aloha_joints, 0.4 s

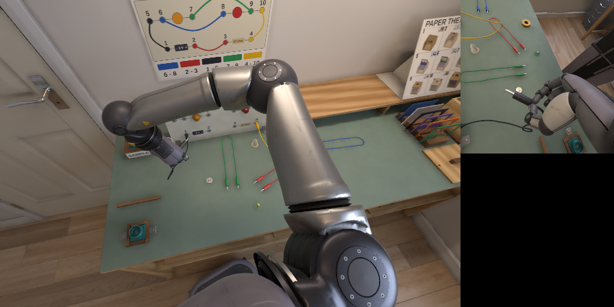R joints 106 21 70 94 103 98 57, 472 -57 212, 50 -19 -85, -84 -36 -41, 0, tips 14 29 91, 16 43 92, 5 37 56, -9 35 49. Torso joints 825. Base. Head -28 56. Camera 114 -35 686, 49 -26 -83, -47 -88 0
[1.855, 0.359, 1.220, 1.642, 1.793, 1.706, 1.000, 0.00, 0.014, 0.029, 0.091, 0.016, 0.043, 0.092, 0.005, 0.037, 0.056, -0.009, 0.035, 0.049, 0.825, 0.000, 0.000, 0.000, -0.494, 0.976]

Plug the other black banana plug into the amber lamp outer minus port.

[1.851, 0.422, 1.202, 1.663, 1.623, 1.576, 0.634, 0.00, 0.015, 0.033, 0.089, 0.017, 0.039, 0.089, 0.005, 0.037, 0.056, -0.009, 0.036, 0.048, 0.825, 0.000, 0.000, 0.000, -0.493, 0.976]
